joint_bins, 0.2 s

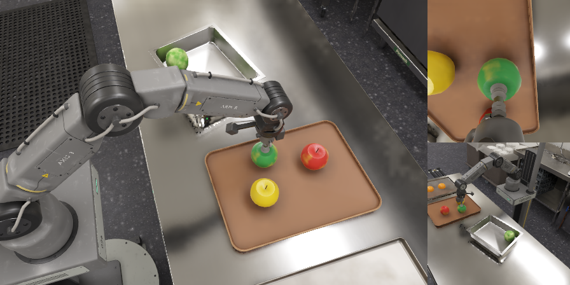R joints -9 50 -6 70 5 61 2, 655 54 971, 0 0 -100, 0 100 0, 0. Torso joints 533. Camera 423 -390 1758, 11 54 -84, 96 -27 -4

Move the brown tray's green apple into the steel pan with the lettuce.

128 126 128 128 128 130 128 0 128
